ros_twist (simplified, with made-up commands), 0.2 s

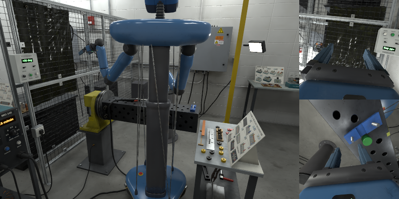R 481 -74 264, 5 2 -100, -76 65 -2, 54. L 346 677 669, 46 78 -42, -86 50 0, 94. Base. Camera -1322 13 791, 95 4 -31, 4 -100 1

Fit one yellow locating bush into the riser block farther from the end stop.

right_twist: {linear: {x: 0.069, y: -0.250, z: 0.026}, angular: {x: 0.03, y: -0.09, z: -0.86}}
right_gripper: {position: 0.054}
left_twist: {linear: {x: 0.000, y: 0.000, z: 0.000}, angular: {x: 0.00, y: 0.00, z: 0.00}}
left_gripper: {position: 0.094}
cmd_vel: {linear: {x: 0.000, y: 0.000}, angular: {z: 0.00}}
